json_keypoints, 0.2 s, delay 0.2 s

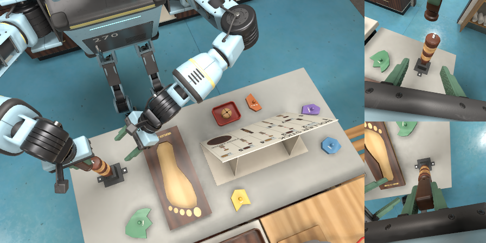R 563 -213 340, 0 -1 -100, 6 -100 1, 25. L 534 -99 267, 14 -75 -64, -98 -17 -1, 66. Base. Camera 804 3 1052, -35 12 -93, 34 94 0
{"right": {"points": [563.4, -212.3, 460.2, 561.7, -190.4, 340.1, 564.4, -235.5, 340.3]}, "left": {"points": [517.5, -9.1, 344.4, 491.8, -106.8, 266.7, 576.5, -91.8, 267.5]}, "base": [0.0, 0.0, 0.000]}

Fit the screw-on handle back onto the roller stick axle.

{"right": {"points": [560.5, -206.1, 460.4, 559.1, -189.1, 340.3, 560.9, -224.2, 340.4]}, "left": {"points": [525.2, 78.6, 366.5, 499.0, -18.8, 288.6, 583.8, -4.1, 289.2]}, "base": [0.1, 0.0, 0.000]}
